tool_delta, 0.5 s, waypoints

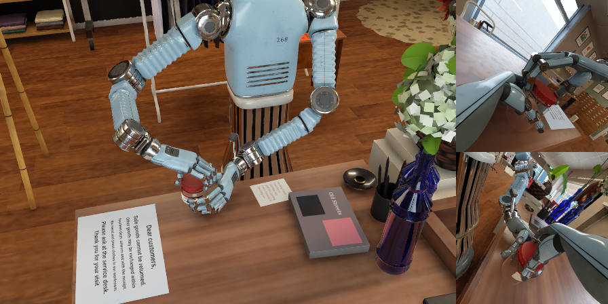R -123 891 998, -1 100 0, 100 1 -2, 73, tips 16 45 128, 25 134 128, 6 136 127, -11 129 122, -28 132 106. L -120 934 998, -98 20 0, 0 0 100, 81, tips 16 -38 128, 25 -135 128, 7 -136 127, -11 -137 122, -28 -134 106. Camera 988, -1 62 79, 100 2 0

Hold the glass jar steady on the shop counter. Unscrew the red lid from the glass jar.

R498502501499499475494t500502500i500499500m500500500r500500500 L499501501499500499485t500486501i499512500m500507500r500505500
